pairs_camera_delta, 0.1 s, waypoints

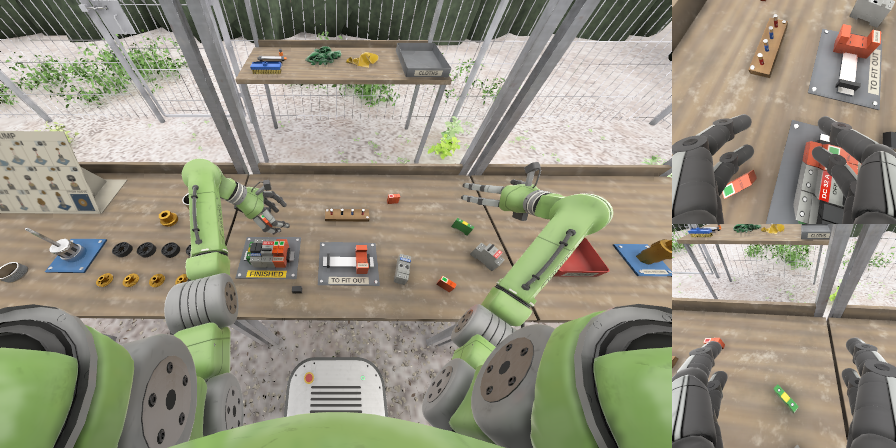R 464 -102 691, -7 -33 94, 100 -8 5, 126, tips 18 -74 147, 18 74 147, -18 74 147, -18 -74 147. L -181 -23 748, 56 36 75, 23 80 -56, 69, tips 18 43 147, 18 -42 147, -18 -42 147, -18 40 146. Base. Head 0 54. Camera 717, 0 -58 -81

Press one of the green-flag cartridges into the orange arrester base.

R: position x=+0 y=+0 z=+0 rotation rx=+0.0 ry=+0.1 rz=-0.1 middle middle_x=+0 middle_y=+0 middle_z=+0 | L: position x=-28 y=-8 z=+12 rotation rx=-3.1 ry=-13.2 rz=-0.4 grip=-7 thumb thumb_x=+0 thumb_y=-4 thumb_z=+0 index index_x=+0 index_y=+5 index_z=+0 middle middle_x=+0 middle_y=+5 middle_z=+0 ring ring_x=+0 ring_y=-3 ring_z=+0 | base forward=+0 left=+0 turn_left=+0.0 | head pan=-0.9 tilt=+0.1
